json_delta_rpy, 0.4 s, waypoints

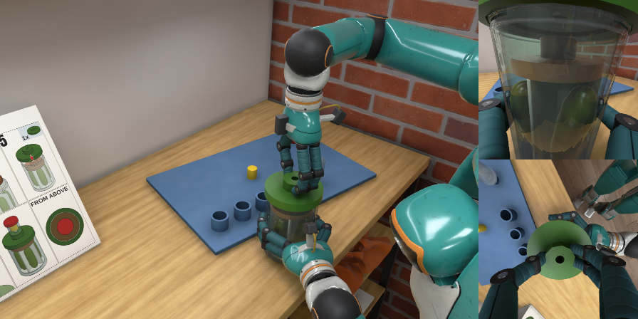R 356 -170 177, 0 0 -100, -64 77 0, 32, tips 0 -23 145, 12 25 146, -12 27 146. L 363 -187 65, 51 -86 -3, -86 -51 1, 80, tips 0 47 144, 12 -50 147, -12 -50 146. Base. Camera 265 471 609, 25 -81 -53, -95 -31 2

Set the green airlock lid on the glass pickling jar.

{"right": {"position": {"x": -3.4, "y": -0.3, "z": -1.5}, "rotation": {"roll": 0.3, "pitch": 0.1, "yaw": -50.9}, "grip": 0.14, "thumb": {"thumb_x": 0.0, "thumb_y": 36.6, "thumb_z": -19.8}, "index": {"index_x": 0.0, "index_y": -29.7, "index_z": -11.9}, "middle": {"middle_x": 0.0, "middle_y": -31.4, "middle_z": -12.3}}, "left": {"position": {"x": -0.5, "y": 0.6, "z": 1.7}, "rotation": {"roll": 0.0, "pitch": 0.1, "yaw": 0.1}, "grip": 0.52, "thumb": {"thumb_x": 0.0, "thumb_y": -38.8, "thumb_z": -8.4}, "index": {"index_x": 0.0, "index_y": 37.3, "index_z": -5.9}, "middle": {"middle_x": 0.0, "middle_y": 36.8, "middle_z": -5.4}}, "base": {"forward": 0.0, "left": -0.1, "turn_left": 0.0}}
